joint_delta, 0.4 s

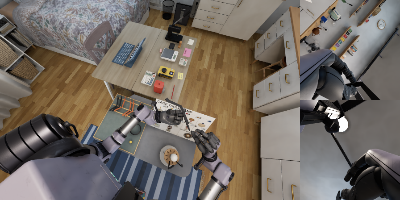R joints -3 9 98 149 -79 -88, 377 -63 506, 9 97 22, 6 -23 97, 16, tips 15 31 125, 22 62 125, 5 62 126, -11 40 66, -27 37 60. L joints -11 -5 106 127 -61 64, 413 41 512, 8 -26 96, -65 72 25, 0, tips 13 -38 124, 21 -55 125, 5 -45 63, -12 -43 55, -28 -40 50. Torso joints 639. Base. Head 44 67. Camera 202 40 1008, 28 27 -92, 69 -72 0

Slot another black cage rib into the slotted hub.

R499501502499501502499t500500500i500499500m500499500r500500499l500500500 L494477514479509528500t510474488i498525486m500500500r500500500l500501501 B500500500
